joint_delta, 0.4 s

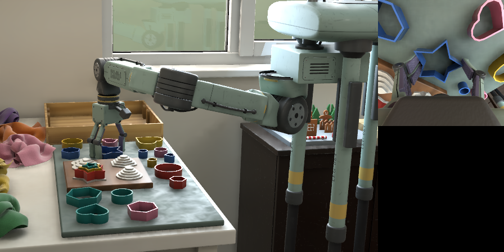R joints -26 105 89 102 -105 -88 -21, 677 -217 31, 0 0 -100, -82 -58 0, 90. Torso joints 617. Base. Camera 872 1527 547, -24 -94 -24, -97 24 2

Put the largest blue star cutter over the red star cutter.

R498519489492479491507494
